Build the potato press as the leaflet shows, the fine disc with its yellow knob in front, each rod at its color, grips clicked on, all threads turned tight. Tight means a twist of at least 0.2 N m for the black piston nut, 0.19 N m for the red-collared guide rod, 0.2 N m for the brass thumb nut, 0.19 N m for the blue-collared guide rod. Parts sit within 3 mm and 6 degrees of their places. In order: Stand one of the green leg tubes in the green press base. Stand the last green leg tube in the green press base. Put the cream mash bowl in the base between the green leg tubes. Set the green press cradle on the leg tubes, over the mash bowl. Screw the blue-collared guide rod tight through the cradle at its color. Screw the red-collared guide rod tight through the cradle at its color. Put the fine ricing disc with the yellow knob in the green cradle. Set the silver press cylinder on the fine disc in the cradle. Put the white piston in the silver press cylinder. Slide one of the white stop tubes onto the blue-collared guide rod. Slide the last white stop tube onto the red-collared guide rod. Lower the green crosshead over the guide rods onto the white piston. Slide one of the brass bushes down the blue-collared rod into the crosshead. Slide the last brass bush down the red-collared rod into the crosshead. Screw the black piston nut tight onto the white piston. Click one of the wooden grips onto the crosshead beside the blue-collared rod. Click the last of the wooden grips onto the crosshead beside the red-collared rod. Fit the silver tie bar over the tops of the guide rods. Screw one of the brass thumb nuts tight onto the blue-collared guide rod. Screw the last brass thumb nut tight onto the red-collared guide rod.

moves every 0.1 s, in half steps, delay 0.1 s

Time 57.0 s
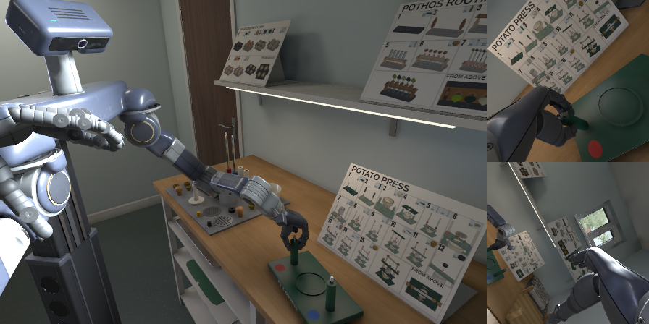C521 R452533326570571511548442566096t515488623i521606624m504606625r487607622l472604602e398585305 L531645442500600503406501466017t515470624i524439625m506438625r490457556l478458551e462613496

Lt499502500i500499500m500498500
Lt499503500i500497500m500497500
Lt500504500i500496500m500496500
Lt500507500i500491500m500492500r500501502l500501501
Lt500505500r500504504l501502505
Lr500501505l500501504
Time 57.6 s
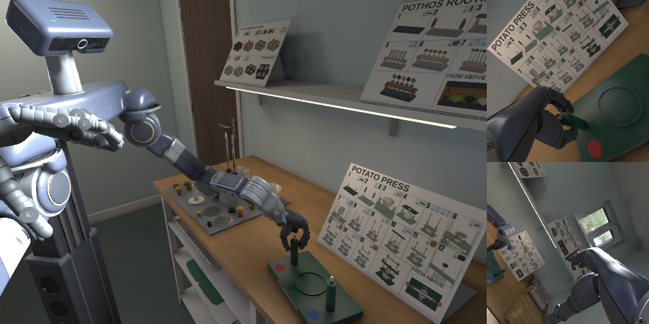C521 R452533326570571511548442566096t515488623i521606624m504606625r487607622l472604602e398585305 L531645442500600503406501466030t514476624i524432625m506431625r490457557l478459551e462613496

Lt501501500r500501503l501502504
Lr500499504l501501504
L498494508r500500504l501501504
L496488513499500502500
L494482532499500504500r500500502
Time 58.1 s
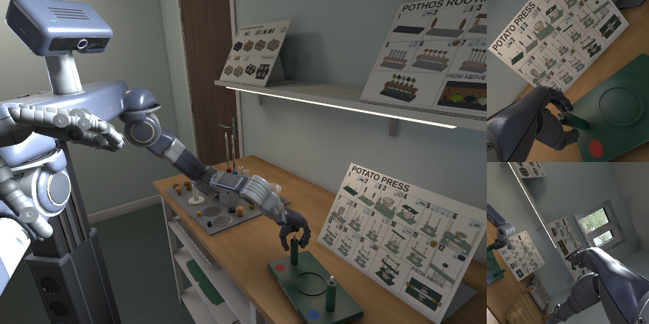C521 R452533326570571511548442566096t515488623i521606624m504606625r487607622l472604602e398585305 L530644443499600503406500466035t515478624i524428625m506428625r490459564l479461559e462613497

L490478558496500505500e482500534
L485480579495500509500t500497500i500501500m500501500r500501501e470502547
L482482595496500511500t500493499i500503499m500503499r500501499l500499499e459506548
L481486603496500511500t500499500i500501500m500501500r500501501l500499500e455506546
L482488606494500511500t500496500i500503500m500503500r499500500e454504544
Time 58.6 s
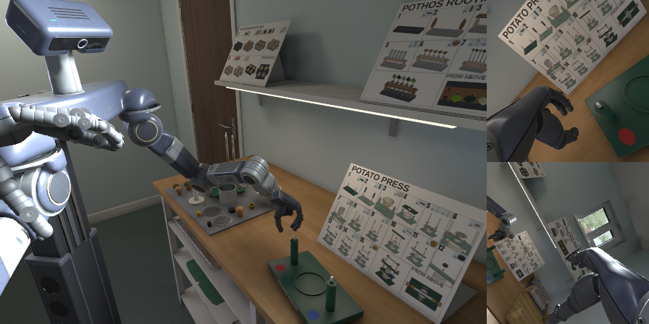C521 R452532326570571511548442566096t515488623i521606624m504606625r487607622l472604602e398585305 L526639465491600499406491466028t515474624i524430625m506430625r490460565l479461559e453614508

L484490606494500511500t500501500i500499500m500500501r500500501l500500501e455502540
L484492606497500510500t500495499i500502500m500502499r500500499l500500499e461498536
L486494607497500510500t500502500i500500501m501500500r500500501l500500501e466496533
L489494606497500510500e472492533
L490494606497500510500t500501501i499500500e477486532
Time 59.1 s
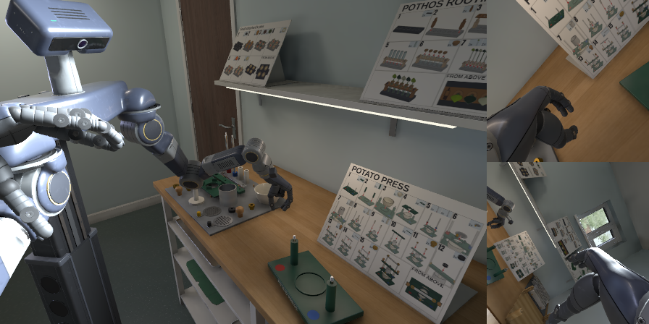C521 R452533326570571511548442566096t515488623i521606624m504606625r487607622l472604602e398585305 L522637494482598495407481467028t515474624i524431626m507431625r490460566l478461560e442614518

L492496607497500510500t500494499i499502499m500503499r500500499l501500499e484482530
L494498608497500510500t500499500i500503499m499501500r501500500l501500500e490478530
L499498607497498510500t500496499i500505499m499503499r500500499l500500499e496474530
L505500607497498510500t500502500i501499500m500499500r500500501l500501500e505470531
L511502607495500509500t500497500i500499500m500501500r500500499l500500499e513466530
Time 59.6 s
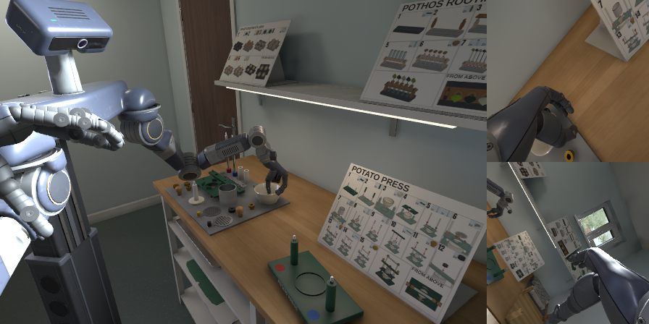C521 R452532327570571511548442566096t515488623i521606624m504606625r487607622l472604602e398585305 L522637524472596491410471467021t515470623i523435625m506433624r490460565l479461559e439607527

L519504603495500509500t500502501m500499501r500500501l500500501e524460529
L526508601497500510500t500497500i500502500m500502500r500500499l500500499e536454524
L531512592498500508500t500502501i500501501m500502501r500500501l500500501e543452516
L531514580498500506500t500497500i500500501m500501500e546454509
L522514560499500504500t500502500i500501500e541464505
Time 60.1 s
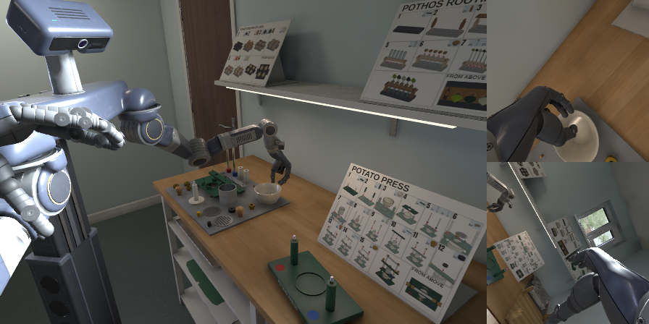C521 R452532327570571511548442566096t515488623i521606624m504606625r487607622l472604602e398585305 L529639550464592487413462469021t515470624i524434626m506435625r490460566l479461560e449594533

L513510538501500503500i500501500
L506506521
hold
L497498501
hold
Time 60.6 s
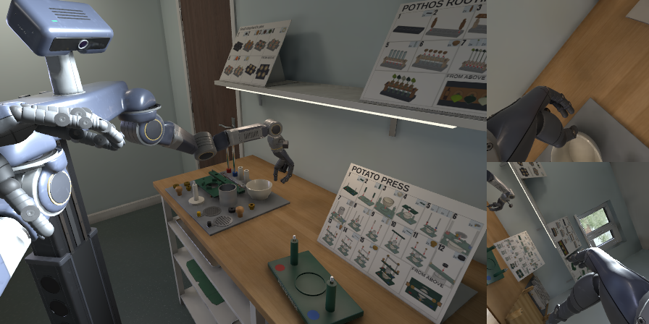C521 R452532327570571511548442566096t515488623i521606624m504606625r487607622l472604602e398585305 L531641556463592487413461469022t515472624i524435626m506434625r490460566l479461560e453591533

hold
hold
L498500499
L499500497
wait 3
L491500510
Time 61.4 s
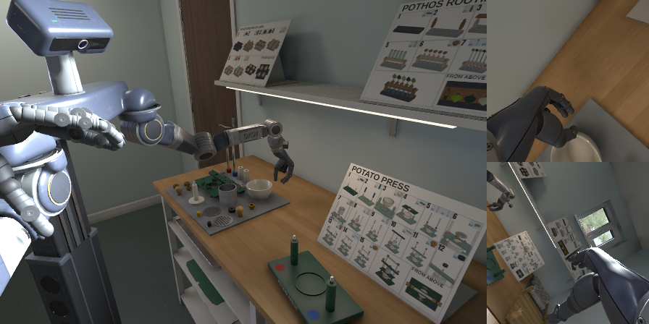C521 R452532327570571511548442566096t515488623i521606624m504606625r487607622l472604602e398585305 L531641555463592487413461469022t515472624i524435626m506434625r490460566l479461560e453591533

L480500521
L465498535498498499500
L458498545
L462500540
L475500525
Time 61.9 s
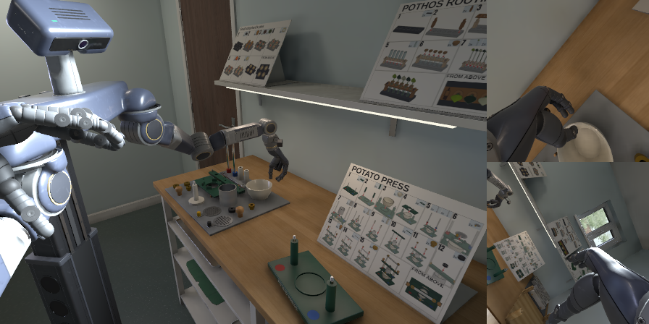C521 R452532327570571511548442566096t515488623i521606624m504606625r487607622l472604602e398585305 L524641564463592486413461469022t515472624i524435626m506434625r490460566l479461560e448592536

L488498511
hold
L498498499
hold
L497500501
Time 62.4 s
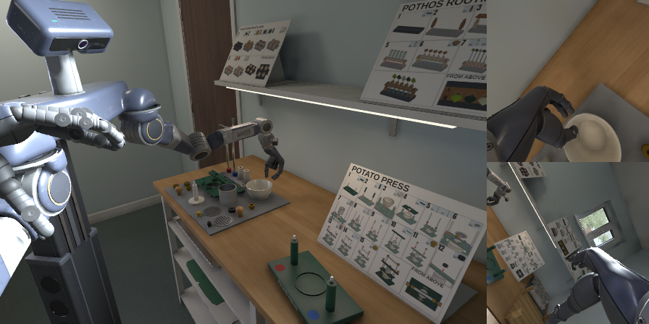C521 R452532327570571511548442566096t515488623i521606624m504606625r487607622l472604602e398585305 L522641566463592486413461469022t515472624i524435626m506434625r490460566l479461560e447592536

L497510501
L498522499500502500500
L498536499
L498544499
L498536499
